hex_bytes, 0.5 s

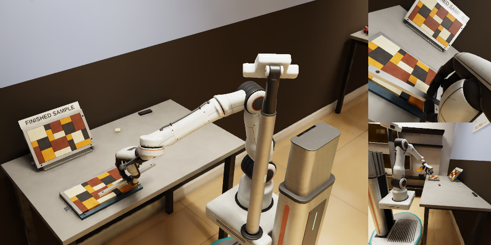R -213 1058 1293, -5 100 7, -63 -8 78, 0, tips 24 51 154, 27 80 156, 9 64 89, -14 60 80, -31 59 73. Base. Camera 1982, 1 52 86, 100 -2 0

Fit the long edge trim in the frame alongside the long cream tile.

B537288668007F27A8FFF80F7FD7F7800800800800800800800800800800800800800800800
